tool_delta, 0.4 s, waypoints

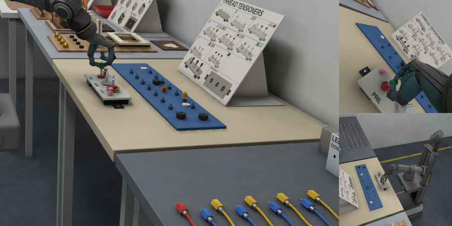R -167 411 1644, 4 100 0, 90 -4 44, 4, tips 15 26 90, 15 49 91, 6 38 53. Base. Camera 470, 3 31 95, 100 -8 0

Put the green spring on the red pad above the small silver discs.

R501499520500500500496t500508497i501492496m500500500 B500500500
